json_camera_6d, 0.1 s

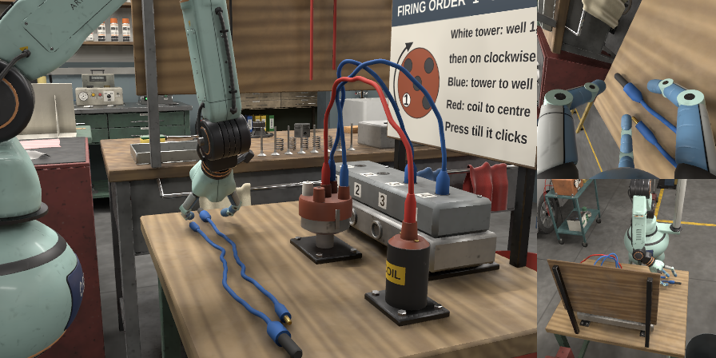R -133 54 1115, -23 51 83, 21 86 -47, 67, tips 0 -41 146, 36 21 147, -36 21 147. Base. Camera 326, -1 -98 -21
{"arm": {"position": [-0.133, 0.054, 1.115], "rotation": [0.952, -0.067, 0.299, 0.208, 0.858, -0.470], "gripper": 0.067, "thumb": [0.000, -0.041, 0.146], "index": [0.036, 0.021, 0.147], "middle": [-0.036, 0.021, 0.147]}, "base": [0.000, 0.000, 0.000]}

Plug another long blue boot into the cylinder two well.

{"arm": {"position": [-0.137, 0.073, 1.127], "rotation": [0.949, -0.070, 0.307, 0.215, 0.857, -0.468], "gripper": 0.046, "thumb": [0.000, -0.029, 0.146], "index": [0.025, 0.015, 0.147], "middle": [-0.026, 0.015, 0.147]}, "base": [0.000, 0.000, 0.000]}
